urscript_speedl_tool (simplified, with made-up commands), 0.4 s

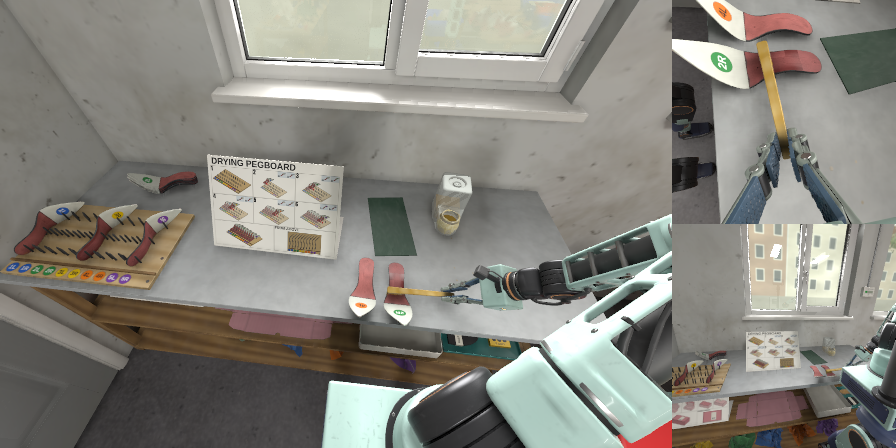R 321 715 362, -44 84 32, 9 -31 95, 13. Base. Head 6 49. Camera 756, 0 75 66, 100 0 0

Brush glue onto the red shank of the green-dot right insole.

speedl(in_tool([-0.075, -0.005, -0.038, 0.00, -0.03, 0.01]), a=5)
rq_move(238)
set_base([0.000, 0.000, 0.000])
set_head([0.00, 0.00])
